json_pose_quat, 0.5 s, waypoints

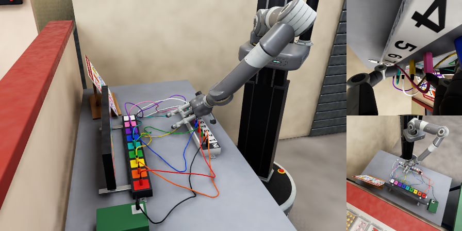R 368 -243 850, -28 -69 -67, 93 -35 -3, 29, tips 0 -28 157, 30 124 157, 0 24 160, -30 124 157. Base. Camera 1479 369 1535, -74 -47 -48, -53 85 -1
{"arm": {"position": [0.368, -0.243, 0.850], "rotation": [0.221, 0.748, 0.524, -0.342], "gripper": 0.029, "thumb": [0.000, -0.028, 0.157], "index": [0.030, 0.124, 0.157], "middle": [0.000, 0.024, 0.160], "ring": [-0.030, 0.124, 0.157]}, "base": [0.000, 0.000, 0.000]}

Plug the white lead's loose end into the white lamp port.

{"arm": {"position": [0.371, -0.237, 0.874], "rotation": [0.221, 0.750, 0.523, -0.340], "gripper": 0.026, "thumb": [0.000, -0.025, 0.158], "index": [0.030, 0.125, 0.156], "middle": [0.000, 0.023, 0.160]}, "base": [0.000, 0.000, 0.001]}
